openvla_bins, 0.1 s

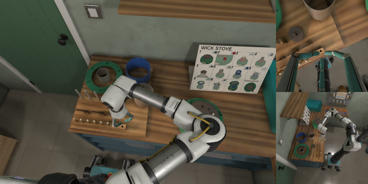R -83 155 943, 5 45 89, 42 80 -42, 21, tips 0 -17 199, 15 8 199, -15 8 199. Base. Camera 1893, -4 -45 -89

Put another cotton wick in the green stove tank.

113 130 133 128 128 128 31 128 128 128 128 128 128 128 128 128 128 128 128
